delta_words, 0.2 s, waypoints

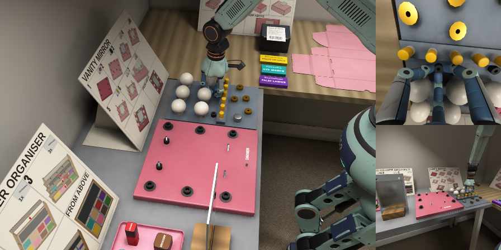R 97 819 1052, 0 100 1, -56 1 -83, 13, tips 0 -18 146, 16 9 146, -7 4 146. Base. Camera 841, 0 68 73, 100 -1 0

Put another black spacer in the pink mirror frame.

R up 4 tipaway 0 close 13t500505498i494496497m504498498 B500500500
